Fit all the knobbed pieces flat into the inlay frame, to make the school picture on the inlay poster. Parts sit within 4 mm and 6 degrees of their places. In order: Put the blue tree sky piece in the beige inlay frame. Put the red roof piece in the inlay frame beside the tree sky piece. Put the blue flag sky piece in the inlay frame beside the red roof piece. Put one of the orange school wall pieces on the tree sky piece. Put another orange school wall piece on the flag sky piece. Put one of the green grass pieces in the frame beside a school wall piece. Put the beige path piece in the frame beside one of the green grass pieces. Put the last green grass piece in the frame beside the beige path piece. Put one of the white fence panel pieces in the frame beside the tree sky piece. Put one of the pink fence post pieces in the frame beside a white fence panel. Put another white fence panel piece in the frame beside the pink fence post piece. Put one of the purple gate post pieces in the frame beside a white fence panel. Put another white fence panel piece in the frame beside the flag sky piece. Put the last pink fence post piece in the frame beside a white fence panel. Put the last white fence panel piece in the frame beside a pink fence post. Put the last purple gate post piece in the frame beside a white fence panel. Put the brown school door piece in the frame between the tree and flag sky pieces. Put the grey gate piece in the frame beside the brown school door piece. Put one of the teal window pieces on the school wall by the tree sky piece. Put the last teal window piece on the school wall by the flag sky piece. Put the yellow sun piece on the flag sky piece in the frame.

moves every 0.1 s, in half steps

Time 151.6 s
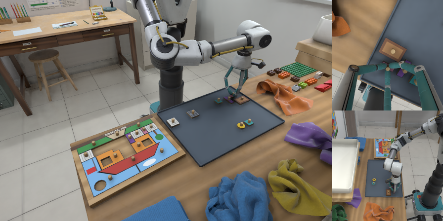C539 R582637445500600500412500453007t500491698i509505699m491505699e499571413

R501476503
R500460500
R493448497500504500500
R475446487500512500500
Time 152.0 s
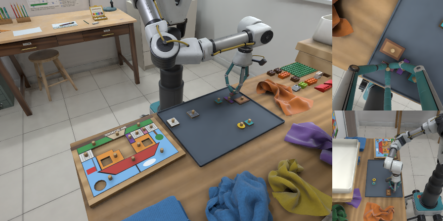C539 R582632445500600500412500453007t500491698i508505699m491506699e500569412

R451450473500522500500e455480468
R422466453499530502500e423474456
R400480441499534502500
R387490431499536502500
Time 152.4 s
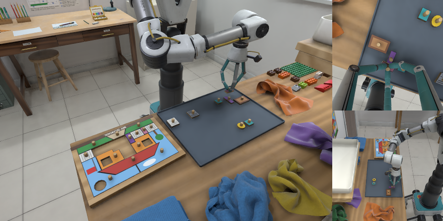C539 R572626438500600500406500465007t500491698i508505699m491506699e490565406

R379494429500536500500
R378496426500536500500
R376498426502536501500
R375498427501536503500
